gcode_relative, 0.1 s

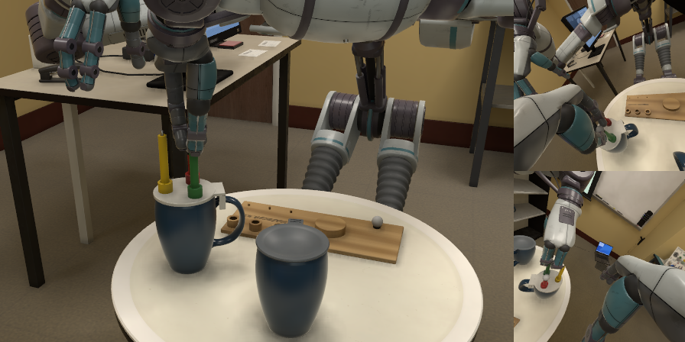R 646 -253 279, 0 0 -100, 100 0 0, 119, tips 21 -13 152, 30 130 154, 6 130 155. L 718 -80 215, 1 3 -100, 77 64 2, 8, tips 22 -42 153, 34 -71 154, 9 -71 154. Camera 1346 269 474, -85 -35 -40, -38 93 1

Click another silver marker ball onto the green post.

T1 G91 G1 X-0.1 Y0.0 Z0.0
T2 G91 G1 X0.0 Y0.0 Z0.0 A0.0 B0.0 C0.0 S0.0
